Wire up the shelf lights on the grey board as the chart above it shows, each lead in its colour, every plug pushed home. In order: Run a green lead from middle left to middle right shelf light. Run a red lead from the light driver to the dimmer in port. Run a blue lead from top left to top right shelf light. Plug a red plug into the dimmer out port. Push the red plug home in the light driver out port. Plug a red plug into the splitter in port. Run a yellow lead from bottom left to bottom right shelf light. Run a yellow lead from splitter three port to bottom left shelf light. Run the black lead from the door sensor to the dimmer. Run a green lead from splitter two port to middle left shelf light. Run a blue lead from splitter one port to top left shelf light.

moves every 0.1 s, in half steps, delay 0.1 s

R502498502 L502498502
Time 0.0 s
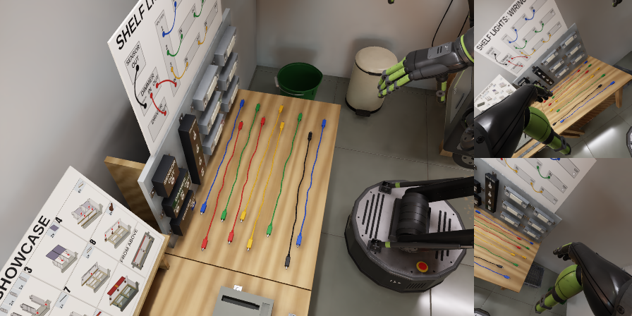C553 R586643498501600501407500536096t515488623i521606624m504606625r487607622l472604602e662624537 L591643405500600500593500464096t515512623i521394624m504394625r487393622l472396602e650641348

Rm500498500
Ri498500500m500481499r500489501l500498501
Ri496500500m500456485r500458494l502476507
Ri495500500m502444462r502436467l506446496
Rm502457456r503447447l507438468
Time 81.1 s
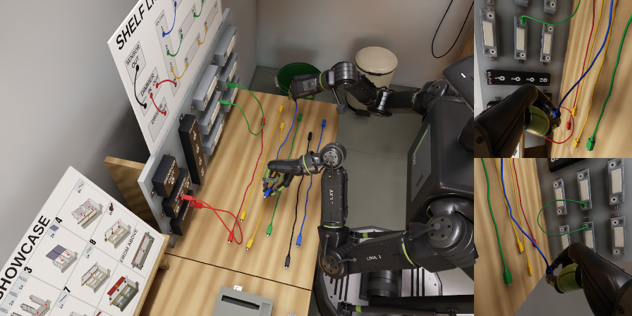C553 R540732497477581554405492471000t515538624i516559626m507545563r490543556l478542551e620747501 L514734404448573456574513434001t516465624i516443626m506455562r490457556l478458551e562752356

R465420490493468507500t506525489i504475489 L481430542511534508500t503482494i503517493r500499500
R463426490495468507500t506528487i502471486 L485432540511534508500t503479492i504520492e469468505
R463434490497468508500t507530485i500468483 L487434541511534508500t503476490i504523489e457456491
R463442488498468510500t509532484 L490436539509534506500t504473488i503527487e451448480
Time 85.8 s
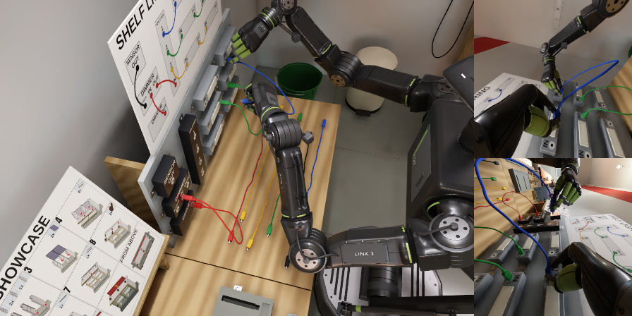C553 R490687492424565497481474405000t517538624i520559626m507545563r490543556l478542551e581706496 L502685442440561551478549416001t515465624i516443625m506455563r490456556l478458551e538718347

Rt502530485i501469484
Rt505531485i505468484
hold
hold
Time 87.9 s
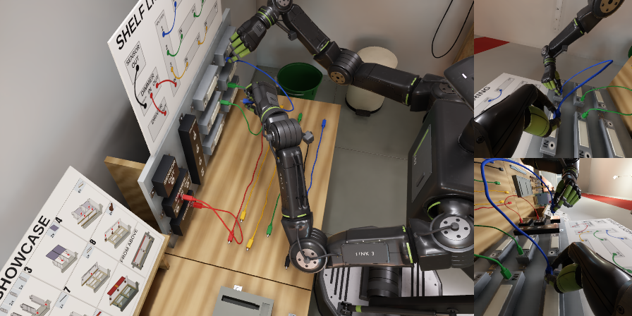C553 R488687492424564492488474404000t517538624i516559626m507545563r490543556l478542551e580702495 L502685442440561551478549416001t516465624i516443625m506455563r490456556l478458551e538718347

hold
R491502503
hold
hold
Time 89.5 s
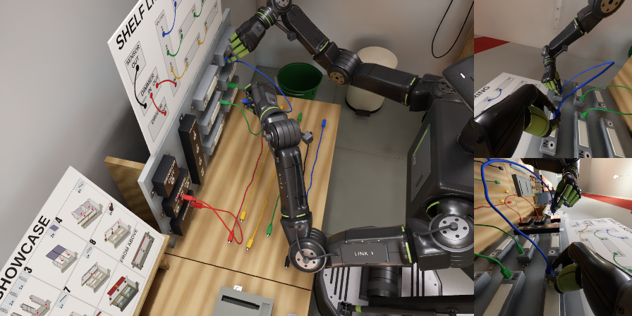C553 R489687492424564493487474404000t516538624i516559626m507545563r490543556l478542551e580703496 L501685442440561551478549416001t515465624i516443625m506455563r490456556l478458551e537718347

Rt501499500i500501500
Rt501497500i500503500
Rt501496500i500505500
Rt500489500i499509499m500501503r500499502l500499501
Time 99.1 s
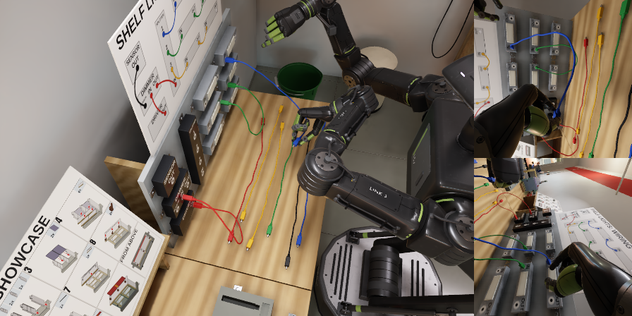C553 R517684505424565503465464413007t515531624i515563625m506543575r490540566l478539559e597719507 L539722433456572446580504440000t516464624i516443625m507455563r490456556l478458551e545676378

L508558485493482495500e511510522
L501570492t504473488i506527487e501536516
L496580497t503481493i504520492m500500499e494566511
L494584499500500500500t502486496i503514495e491588505
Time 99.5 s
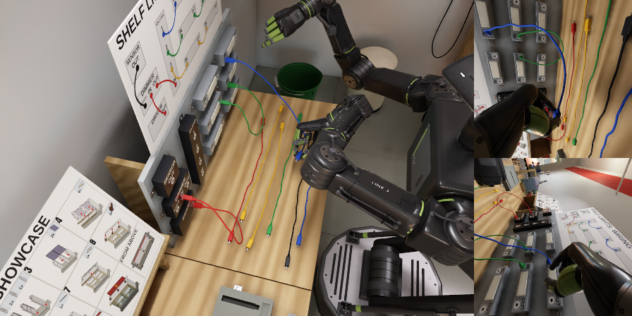C553 R517684505424565503465464413007t515531624i515563625m506543575r490540566l478539559e597719507 L540738432462571440584500446001t516464624i517443626m507455563r490456556l478458551e545683382

Re500500500 L496582499e495590503
L498574500i497515493e500576500
L498562500t504485495i499515494e503570496
L500548500e505558497
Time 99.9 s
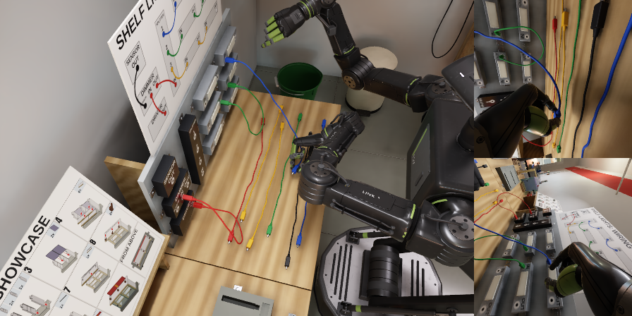C553 R517684505424565503465464413007t515531624i515563625m506543575r490540566l478539559e597719507 L539755432462570440585500447001t515465624i518443626m507455562r490456556l478458551e545701382

L500536498e505542497
L500524498i502514495m500500501e503526496
L501512496e502516498
L501504496
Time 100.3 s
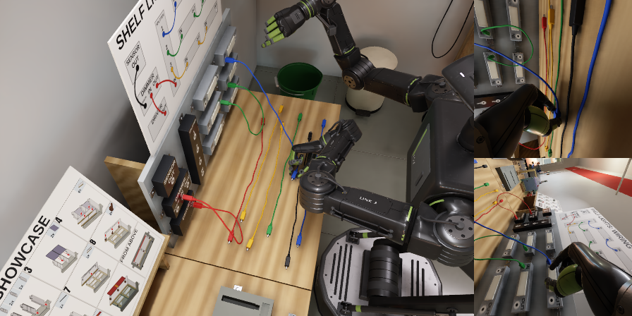C553 R517684505424565503465464413007t515531624i515563625m506543575r490540566l478539559e597719507 L539761432462570440584500446001t517465624i516442626m507455562r490456556l478458551e546708381

Lt502484494i503516494
Lt502481492i504519492
Lt502478491i504522490
Lt503475489i504526488
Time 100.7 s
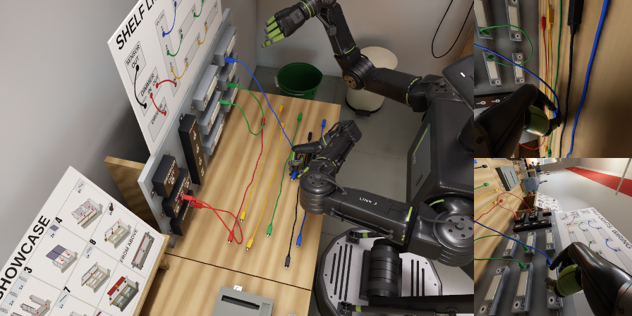C553 R517684505424565503465464413007t515531624i515563625m506543575r490540566l478539559e597719507 L539761432462570440585501447001t517464624i519442626m507455563r490456556l478458551e546708381

L502500498t503474489i503527487
Li503527487
hold
Li505526488
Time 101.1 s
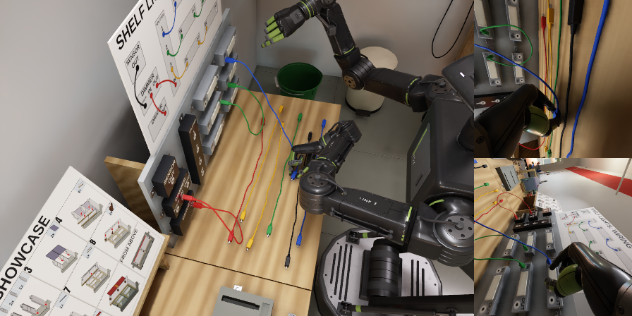C553 R517684505424565503465464413007t515531624i515563625m506543575r490540566l478539559e597719507 L539761432462570440584500446001t516464624i516443626m507455563r490456556l478458551e546708381

L502498498t502484494i503516494
Lt500497499i500503499
Lt500502500i499498500
Lt500504500i499497500
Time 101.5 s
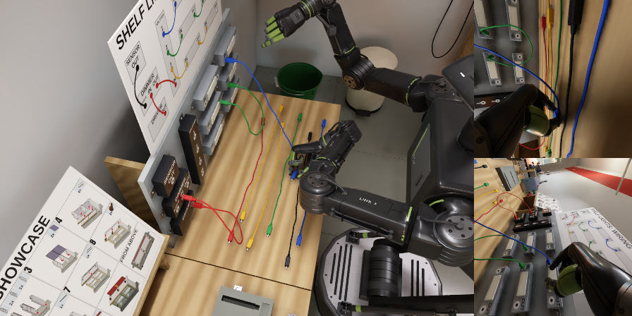C553 R517684505424565503465464413007t515531624i515563625m506543575r490540566l478539559e597719507 L539761432462570440584500446003t516465624i516441626m507455563r490456556l478458551e546708381

Lt500508500i499492499m500500502r500501501l500501501
Lt499510500i499491499m500499504r500501502l501503503
Lt499510500m500501505r500501505l500501504
Lt499505500i500497500m500502508r500503505l501502504
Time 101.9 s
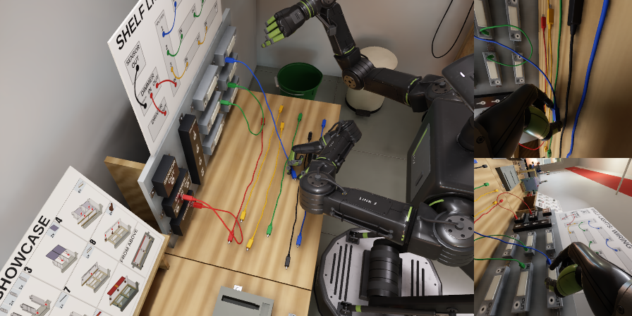C553 R517684505424565503465464413007t515531624i515563625m506543575r490540566l478539559e597719507 L539761432462570440584500446017t515475624i515432625m507454566r490458558l478460553e546708381

L502496498t500499500m500503505r500502506l501501506
L504492501i500501500m499499503l501501504
L506486503m499500502r500500504l500500504e501484506
L509476506m500500503r500500503e502470512
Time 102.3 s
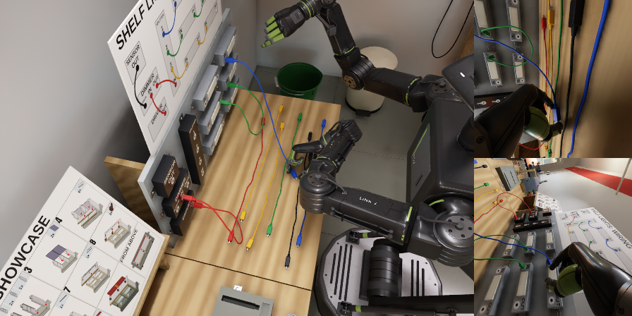C553 R517684505424565503465464413007t515531624i515563625m506543575r490540566l478539559e597719507 L539760432462570440584500446016t515475624i515431625m506456571r490460564l479461558e546708381

L511472506t500489498i501511498m500501501r500500501l500499500e504468515
L510478504502500498500t499500500i500501500m500500502r500500501l501500500e503480509
L506486501t500492498i501507498m500499500r500500499l500500499e501486504
Lt499505501i499495501m500500501r500500501l500501501
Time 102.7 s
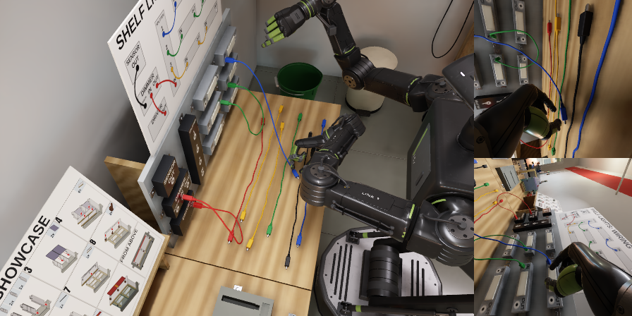C553 R517684505424565503465464413007t515531624i515563625m506543575r490540566l478539559e597719507 L541756434462571441584500446009t515470623i516436624m506457574r490460566l479461559e546701383

Lt500504501
Lm500500501r500500501
hold
L500498498500496500500t500498500i500501500
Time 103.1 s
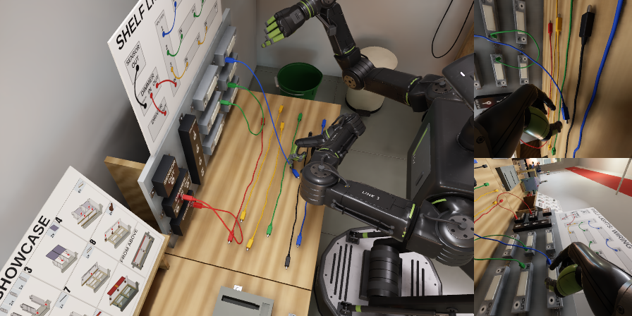C553 R517684505424565503465464413007t515531624i515563625m506543575r490540566l478539559e597719507 L541756434462571441584500446014t515474624i515433625m506457574r490460566l478461560e546701383

L500498500500490500500t501488497i502511497m500500498r500500498l500499498e508494513
L498500500500484500500t500496499i500503499m500500499r500500499l500500499e513484522
L496500501500476500500t501486496i502513496m500500498r500500498l501499498e516482525
L494500501500470500500t500502501i499498501m500500501r500500501l501500501e521482532
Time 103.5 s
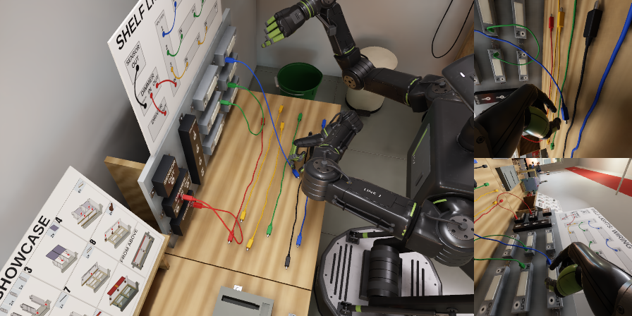C553 R517684505424565503465464413007t515531624i515563625m506543575r490540566l478539559e597719507 L541756434470571436590500457003t515466623i516440623m506456573r490460565l478461559e548699387

L492502501500468500500t501491498i501509498m500500499r500500499l501500499e522486530
L492502501500468498500t499509503i498492503m500500501r500500501l500500501e522490528
L494500501500468498500m500500501e522492526
L494502499502470500500e521496524
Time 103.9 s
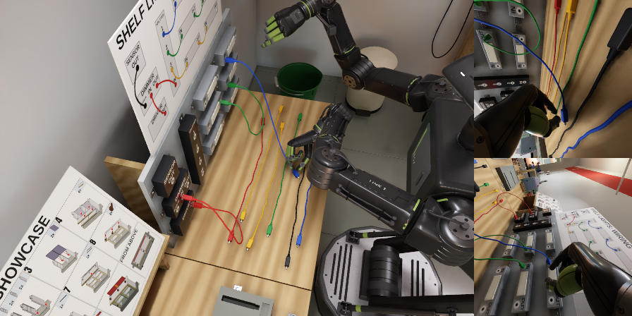C553 R517684505424565503465464413007t515531624i515563625m506543575r490540566l478539559e597719507 L539757435488571431598499481005t515467624i515439625m506456574r490460565l479461559e553696393

L496500497502480500500
Li500499500
L501498496
hold
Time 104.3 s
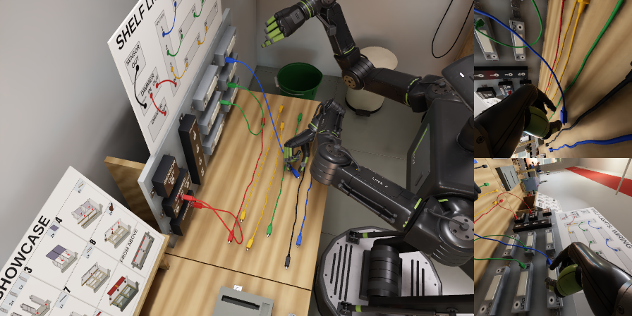C553 R517684505424565503465464413007t515531624i515563625m506543575r490540566l478539559e597719507 L539757435494571430600499490010t515471625i515436625m507456574r490460566l479461559e554696395

hold
hold
Lt500503500i500497500
hold
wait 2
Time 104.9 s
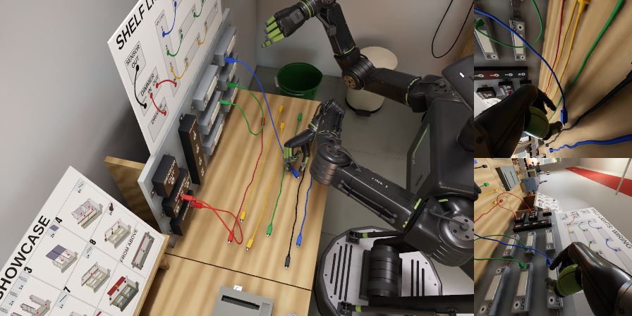C553 R517684505424565503465464413007t515531624i515563625m506543575r490540566l478539559e597719507 L539757434494571430599499490014t515474625i515433625m507456574r490460566l479461559e554696394

hold
L501496496500498500500
L501496494500496500500e505494507
L501496494500496500500e505492507
L501496496502498500500
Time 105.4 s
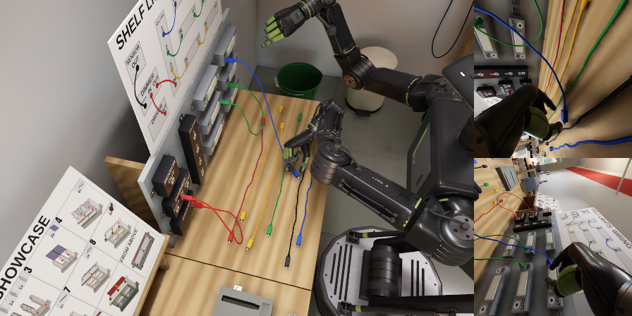C553 R517684505424565503465464413007t515531624i515563625m506543575r490540566l478539559e597719507 L539757434495571430600499492014t515474625i515433625m507456574r490460566l479461559e554694395

hold
hold
hold
L501498496500498500500t501495499i500502499
L501498496500496500500t501488497i501510497m500500498r500500499l500500499
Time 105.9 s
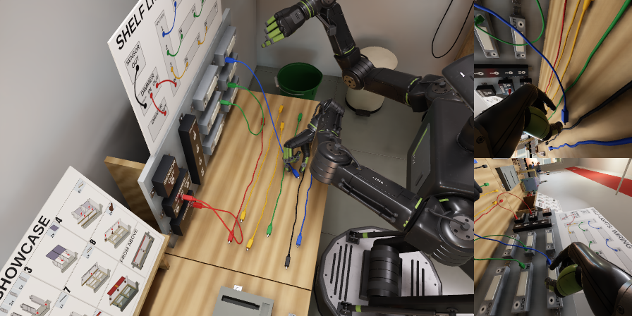C553 R517684505424565503465464413007t515531624i515563625m506543575r490540566l478539559e597719507 L539757434496572430600499493014t515474625i515433625m507456574r490460566l479461559e554694395

Lt501493499i501505499m500500499r499500500l500501500
Lt501487496i502512497m500500498r500500498l500500498
Lt502480492i503518493m500500497r500500497l501500497
Lt499507502i498495502m500500501r500500501l500500501
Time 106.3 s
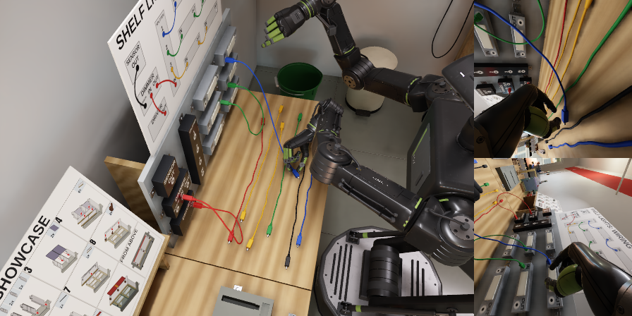C553 R517684505424565503465464413007t515531624i515563625m506543575r490540566l478539559e597719507 L539757434497572430600499494000t516462622i517443623m507456573r490460565l479461558e554695395

Lt499515504i498486504l500500502
Lr500500502l500500502
Lr500500501l500500501
Lt500503500
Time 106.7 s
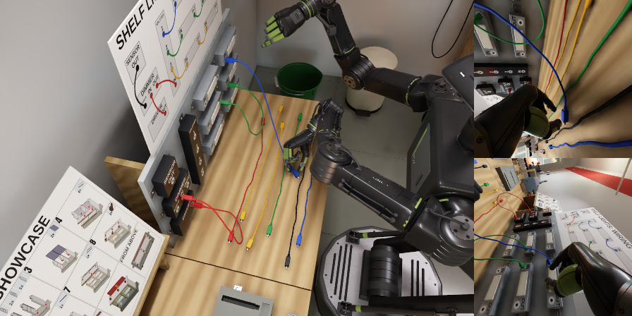C553 R517684505424565503465464413007t515531624i515563625m506543575r490540566l478539559e597719507 L539757434497572430600499494012t515472624i516434626m507456574r490460566l479461559e554695395

hold
hold
hold
L501498496500498500500
L501498496502496500500
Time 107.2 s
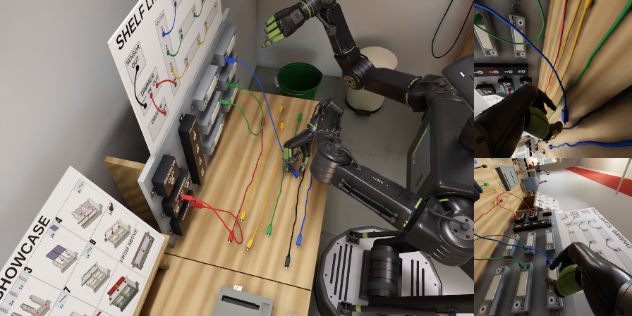C553 R517684505424565503465464413007t515531624i515563625m506543575r490540566l478539559e597719507 L539757434497572430600499494014t515474624i516433626m507456574r490460566l478461560e554695395

L501498494502496500500
L499496494500496500500e502494500
hold
L502498498
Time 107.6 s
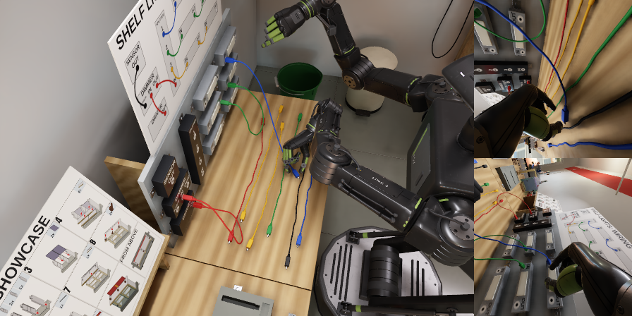C553 R517684505424565503465464413007t515531624i515563625m506543575r490540566l478539559e597719507 L538757433499572431600499497014t515474624i516433626m507456574r490460566l478461560e554694395

hold
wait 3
Lt500496499i500504499
L501498496502498500500t501487497i501513496m500500498r500499498l501500498
Lt500494499i500506499m499500500r500500499l501500500
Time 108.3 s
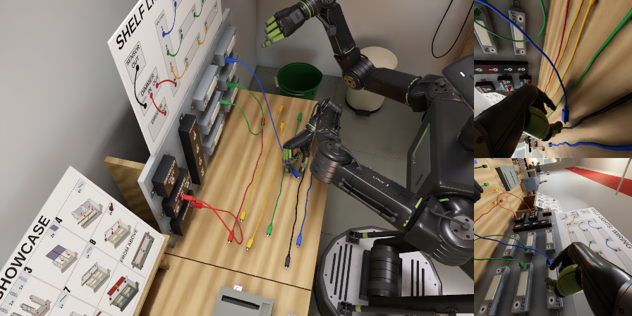C553 R517684505424565503465464413007t515531624i515563625m506543575r490540566l478539559e597719507 L539757433499572430600499497013t515473624i516434625m507456574r490460566l478461560e554694395

L501498496500498498500t501487496i502513496m500500498r500499498l500499498
Lt499506502i499493502m500500502r500500501l500500501
L500498498500500500500
Lm500500502
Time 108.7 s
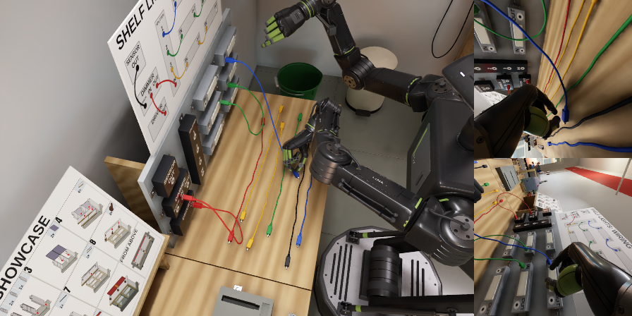C553 R517684505424565503465464413007t515531624i515563625m506543575r490540566l478539559e597719507 L538757433501572431600498499000t515465623i516442624m506457573r490460565l479461559e554694394

hold
Lt500504500i499496500
hold
Li500497500
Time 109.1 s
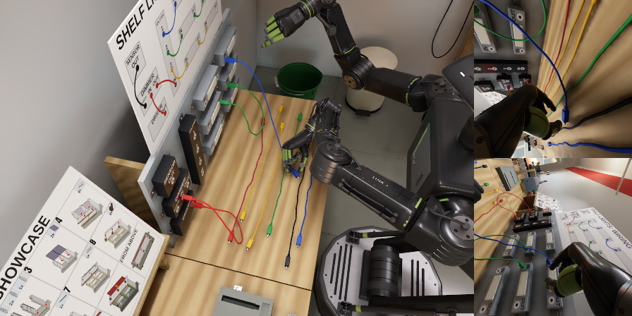C553 R517684505424565503465464413007t515531624i515563625m506543575r490540566l478539559e597719507 L538757433500572431600498499012t515472624i515434625m507456575r490460566l479461560e554694395

hold
hold
L501496496500498500500
L501496494500496500500
L501498494502496500500
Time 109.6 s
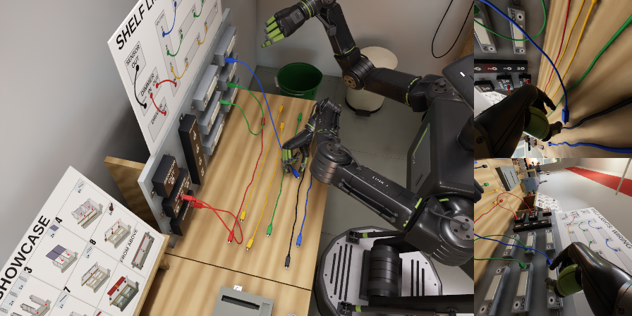C553 R517684505424565503465464413007t515531624i515563625m506543575r490540566l478539559e597719507 L538757433501572431600498500014t515474624i515432625m507456575r490460566l479461560e554694394

L501498496
hold
hold
L500498498500498500500t500497500i500502500
L501498496500496500500t501487497i501512497m500500498r500500498l500500498
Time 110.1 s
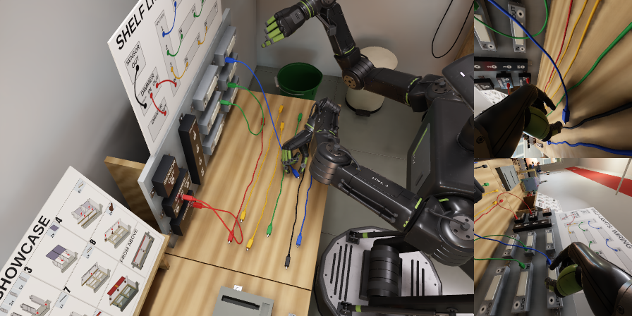C553 R517684505424565503465464413007t515531624i515563625m506543575r490540566l478539559e597719507 L538757433502573431600498501014t515474624i515432625m507456575r490460566l479461560e554694394

L501498494500494500500t500495499i500503499m500500499r499500500l501500500
Lt502485496i502513496m500500498r500500498l500500498
Lt500499500i500500501m500500501r500500501l500500501
Lt501490497i501511497m500500498r500500498l500499498
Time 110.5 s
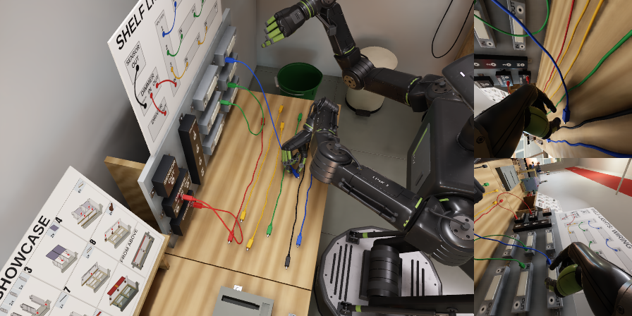C553 R517684505424565503465464413007t515531624i515563625m506543575r490540566l478539559e597719507 L538757432504573431600498504000t516462622i517442623m507456573r490460565l479461558e554694395

Lt499510503i498492503m500500501r500500502l500500501
hold
Lt499514503i498487503r500500502
hold
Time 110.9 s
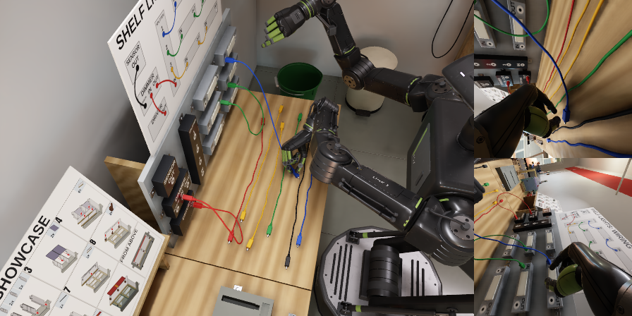C553 R517684505424565503465464413007t515531624i515563625m506543575r490540566l478539559e597719507 L538757432504573431600498504006t515468624i515438625m507456574r490460566l478461559e554694395

Li500496500
hold
hold
hold
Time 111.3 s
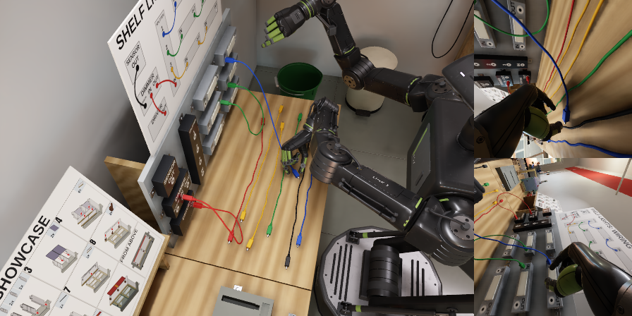C553 R517684505424565503465464413007t515531624i515563625m506543575r490540566l478539559e597719507 L538757432504573431600498504014t515474624i515433625m507456574r490460566l478461559e554694395

hold
L501498496
L501498496502498500500
L501498496502496500500
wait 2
L501498496500498500500t500499500i500501500
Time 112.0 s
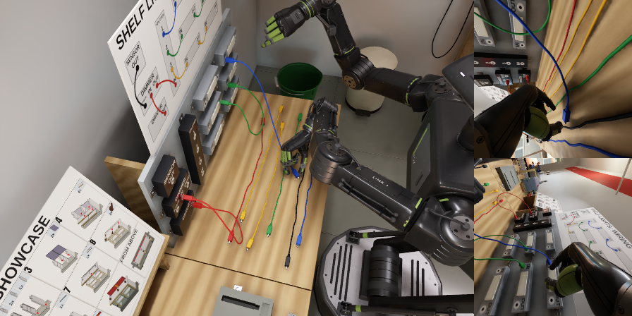C553 R517684505424565503465464413007t515531624i515563625m506543575r490540566l478539559e597719507 L538757432505573432600498506014t515474624i515433625m507456574r490460566l478461559e554694394

L501498494500496498500t501491498i501508498m500500499r500500499
L501498494502494498500t500497500i500503500m499500500r500499500
Lt501489497i501510497m500500499r500500499l501500499
Lt499503501i499497501m500500501r500500501l501500500
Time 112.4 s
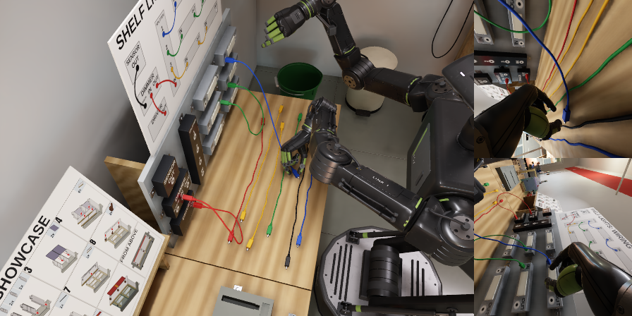C553 R517684505424565503465464413007t515531624i515563625m506543575r490540566l478539559e597719507 L538757431508573433600497509007t515469624i516437625m506456573r490460566l478461559e554694394

Lt501491498i501508498m500500499r500500499l501500499
Lt499504501i499495501m500500501r500500501l500500501
Lt500504501i500497501
Li499494502
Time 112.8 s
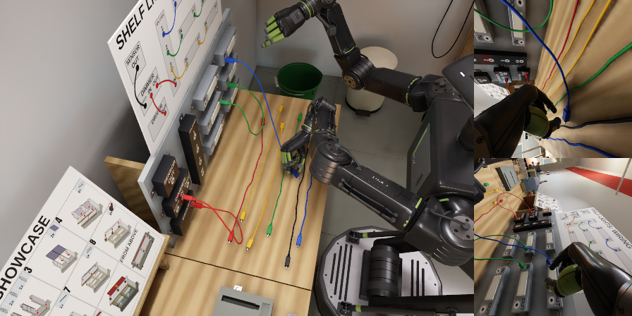C553 R517684505424565503465464413007t515531624i515563625m506543575r490540566l478539559e597719507 L538757431508574433600497509002t516466623i516440624m506457574r490460566l479461559e554694394

L499498496 B500499500
L499498494 B500498500
L497498491e498494500 B499496500
L496496487e496494497 B499495500
